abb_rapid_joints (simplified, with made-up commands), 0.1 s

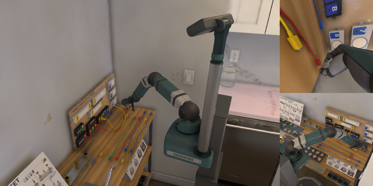R joints 34 72 70 -15 -51, 672 -438 884, 8 -62 -78, 100 8 4, 13, tips 15 27 124, 15 67 125, 6 43 74. Torso joints 752. Camera -151 1131 1940, 36 -81 -47, -91 -41 0
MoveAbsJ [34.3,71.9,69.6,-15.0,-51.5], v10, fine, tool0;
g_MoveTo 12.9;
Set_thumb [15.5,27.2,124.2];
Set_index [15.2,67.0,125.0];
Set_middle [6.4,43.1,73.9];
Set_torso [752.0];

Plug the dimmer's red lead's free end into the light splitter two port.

MoveAbsJ [33.8,73.5,69.0,-16.1,-51.4], v100, fine, tool0;
g_MoveTo 2.3;
Set_thumb [16.0,36.7,122.0];
Set_index [16.9,57.8,122.8];
Set_middle [6.3,44.0,73.0];
